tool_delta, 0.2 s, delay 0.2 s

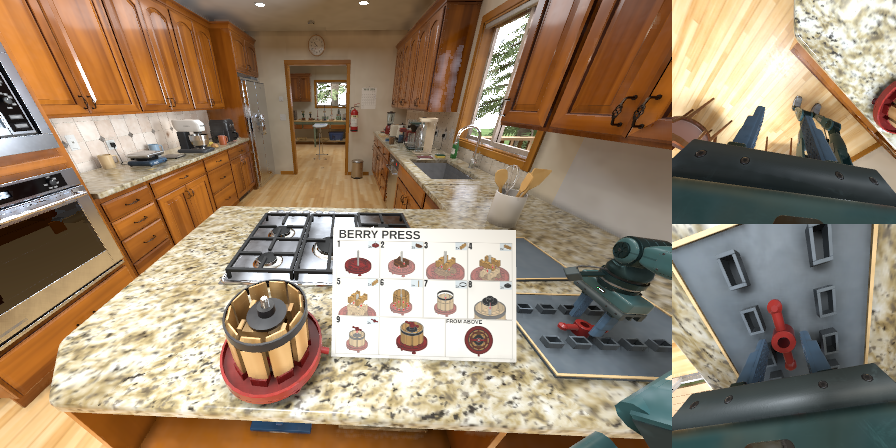R 617 475 370, 0 100 1, 7 -1 100, 45. L -512 253 106, -1 100 -2, 89 2 45, 52. Base. Camera 524, 0 48 88, 100 0 0

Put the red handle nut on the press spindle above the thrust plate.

R499499518500500500478 L500500500 B500500500
